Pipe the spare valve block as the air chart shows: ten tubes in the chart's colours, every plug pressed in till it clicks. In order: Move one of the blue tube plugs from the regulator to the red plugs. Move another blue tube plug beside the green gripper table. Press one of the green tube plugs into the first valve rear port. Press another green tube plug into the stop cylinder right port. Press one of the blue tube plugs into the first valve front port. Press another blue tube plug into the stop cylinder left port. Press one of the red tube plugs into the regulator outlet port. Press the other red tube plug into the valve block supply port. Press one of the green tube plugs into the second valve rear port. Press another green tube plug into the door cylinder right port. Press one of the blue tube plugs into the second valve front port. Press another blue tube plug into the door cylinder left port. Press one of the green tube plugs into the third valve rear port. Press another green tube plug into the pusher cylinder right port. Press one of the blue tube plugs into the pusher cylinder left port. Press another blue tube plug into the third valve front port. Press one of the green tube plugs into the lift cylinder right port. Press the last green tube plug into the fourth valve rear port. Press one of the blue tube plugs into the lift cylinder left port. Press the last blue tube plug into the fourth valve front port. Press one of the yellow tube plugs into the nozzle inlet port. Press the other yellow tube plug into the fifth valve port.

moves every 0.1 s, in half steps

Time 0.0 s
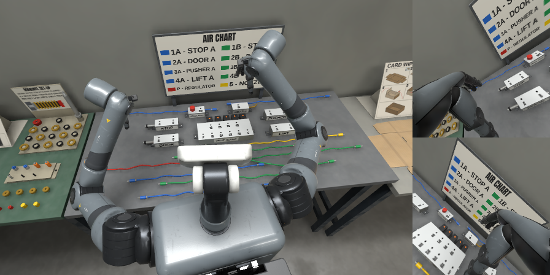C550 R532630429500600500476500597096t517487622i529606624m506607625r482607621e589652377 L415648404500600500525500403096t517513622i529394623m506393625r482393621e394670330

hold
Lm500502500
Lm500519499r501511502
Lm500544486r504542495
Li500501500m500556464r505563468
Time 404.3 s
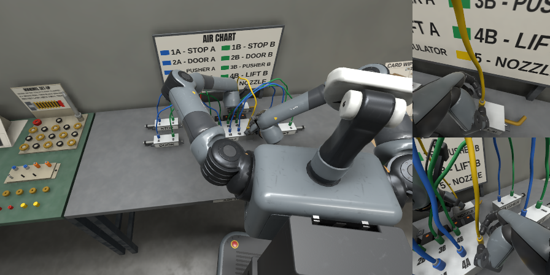C550 R544700429441574533560512579010t517527608i526564609m506544567r487542560e618602385 L535699476555578530559489420010t517473608i526436609m506456567r487458559e473607391

R519478489493500487500m500500507r500499505 L480484493498500494500m500500506r500501506
R527472486491500487500r500499505e509458489 L475478492499500492500m500500505r500500505
R531466484491500491500m500500503r500499504 L470472496499500492500m500501504
R533460482496500500500 L468462500499500492500
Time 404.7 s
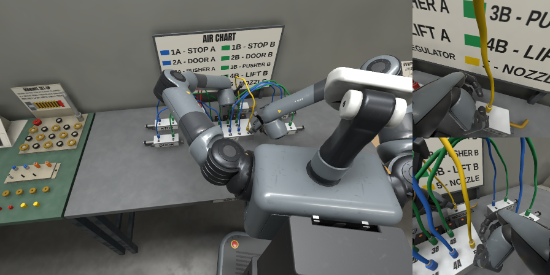C550 R550694426448580529561512578011t517527608i526565609m506544574r487540566e621593383 L530694474559575529558485420010t517472608i526435609m506456573r487459566e468604388

R536460481502500506500m500500501r500500501 L468450504501500492500m500500501
R530464476503500510500 L471438506502500494500m500500501
R522472474503500510500 L476428504500500496500
R514482473503500508500 L480414503500500496500
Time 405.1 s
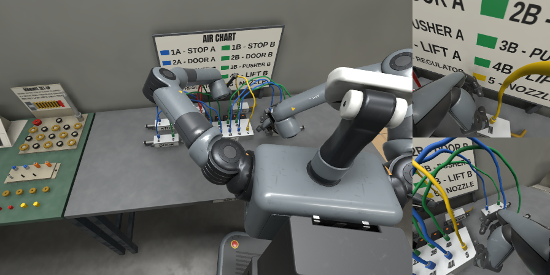C550 R556686421443576530560515578011t517527608i526565609m506544575r487540566e630587379 L524681475563572530558483420009t517472608i526435609m506456575r487459566e462598382

R510490471 L484404501e477460464
R504494470 L488396497e479462462
R502496474 L492388497500500500500e479468462
R504496476 L496382496500498500500e481472462
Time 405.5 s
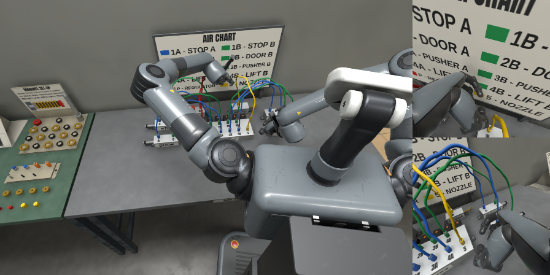C550 R557685415441575530560515579011t517527608i526565609m506544575r487540566e632586377 L521658475563571531558483420009t517472608i526435609m506456575r487459566e457590374

R504496478 L498376494e484474467
R503498480 L499380488500498500500e486476467
R505496480 L493388479500496500500e486478467
R512494479 L489408459498496500500e477484456
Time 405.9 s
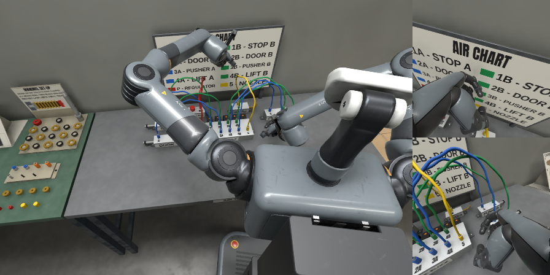C550 R558684411441575530560515579011t517527608i526565609m506544575r487540566e633585377 L520633472562571532560483422009t517472608i526435609m506456575r487459566e454585366

R518492479 L482430439500496500500
R524490478 L474456414500494500500
R530488478 L468476393500492500500
R532486478 L463488381498492500500
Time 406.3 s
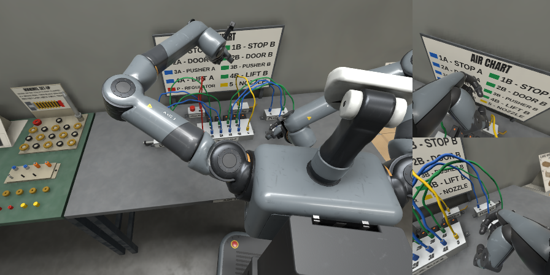C550 R563682406441575530560515579011t517527608i526565609m506544575r487540566e637582374 L515622455561571535563483425009t517472608i526435609m506456575r487459566e445586351

R532484480e526480476 L461494379498492500500
R534486480e526480476 L463496379498492500500
R532486480e528484474 L464498383500492502500
R527488484496504502500e524486476 L471498398500494502500
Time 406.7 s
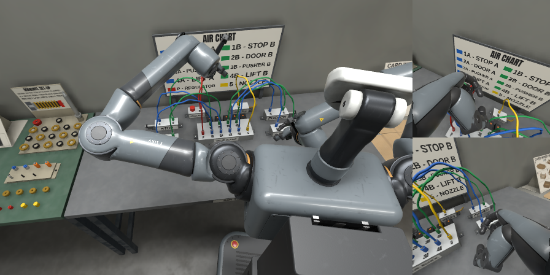C550 R570678402441575530560515579011t517527608i526565609m506544575r487540566e644578369 L507620429558571539568483429009t517472608i526435609m506456575r487459566e436599329

R523492488494508502500 L476500416498496500500
R517494491494508500500 L482500445e499548452
R508496495494506500500 L488502469498498500500
L495502488
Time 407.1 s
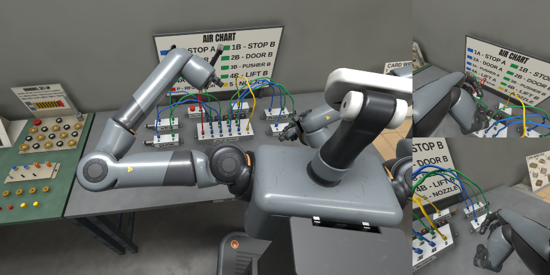C550 R574677399442576530564519575011t517527608i526565609m506544575r487540566e646576365 L503620416558571541570483431009t517472608i526435609m506456575r487459566e435610317

R502500502
hold
hold
hold
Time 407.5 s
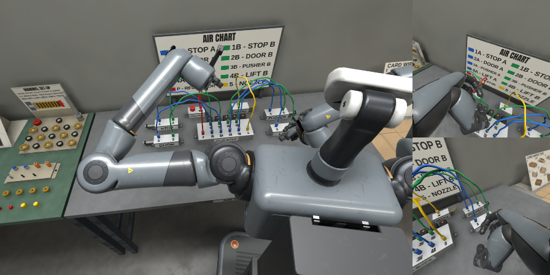C550 R574677399442576530564519574011t517527608i526565609m506544575r487540566e647576365 L503620415557571540570483431009t517472608i526435609m506456575r487459566e435610316

hold
hold
hold
hold
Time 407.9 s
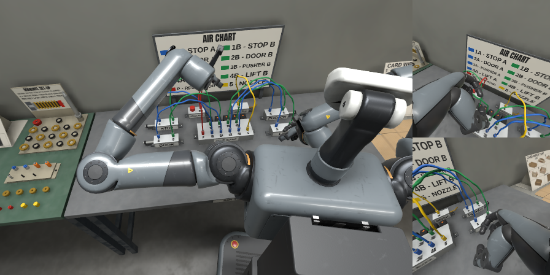C550 R574677399442576530564519574011t517527608i526565609m506544575r487540566e647576365 L502620415557571540570483431009t517472608i526435609m506456575r487459566e435610316

hold
hold
hold
hold
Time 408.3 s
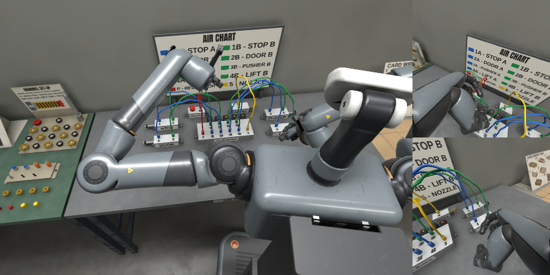C550 R574677399442576530564519574011t517527608i526565609m506544575r487540566e647576365 L503620415557571540570483431009t517472608i526435609m506456575r487459566e435610316

done
